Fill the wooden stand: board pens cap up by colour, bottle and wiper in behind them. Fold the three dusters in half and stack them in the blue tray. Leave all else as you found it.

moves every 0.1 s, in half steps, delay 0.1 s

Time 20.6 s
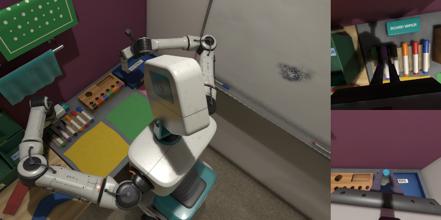C558 R460713473452571552574500568023e566671451 L388756371498600501563500578017e409677298

L510452490511500512500
L513454491512500514500
L513454491512500514500
L512456489512500514500
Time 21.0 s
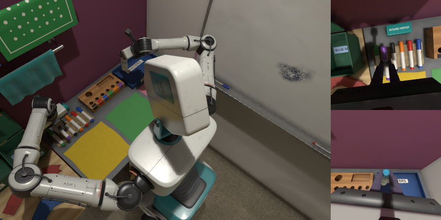C558 R460713473452571552574500568023e566671451 L391746369489599509563500578017e409671288

L510460490511500512500
L510468493510500510500e507480471
L507476496506500508500
L505484497503500505500
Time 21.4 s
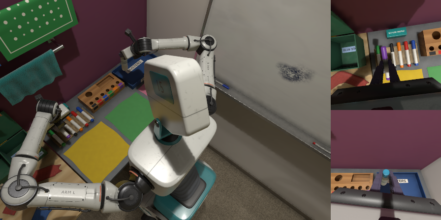C558 R460713473452571552574500568023e566671451 L393737367479596518563499578017e410667280

L502492496
L502498499501500502500
hold
L500500500
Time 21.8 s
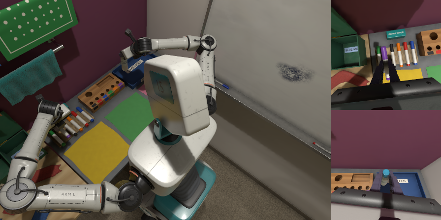C558 R460713473452571552574500568023e566671451 L394735366476595520563500578017e411665278

hold
L502500503500502500500
L510502510501506502500
L520506523502512503500e502492511
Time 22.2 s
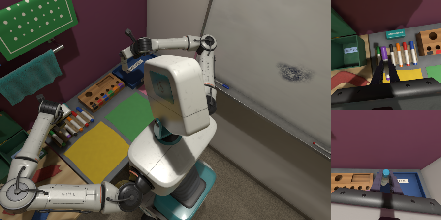C558 R460713473452571552574500568023e566671451 L394735367476595520564500577017e411665278

L532508534505518504500e503490515
L542508544506526506500e503490519
L553508553507532507500e505486525
L565506560510534508500e509480530
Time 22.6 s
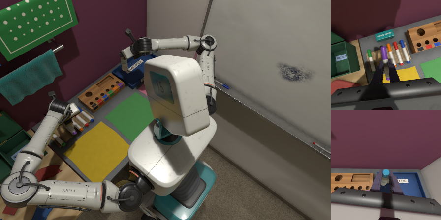C558 R460713473452571552574500568023e566671451 L401736374476594526574500568017e412664282

L573504564513538508500e511474531
L579500567514540507500e514472532
L584494567516542506500e518470534
L587490564518542505500e522464533
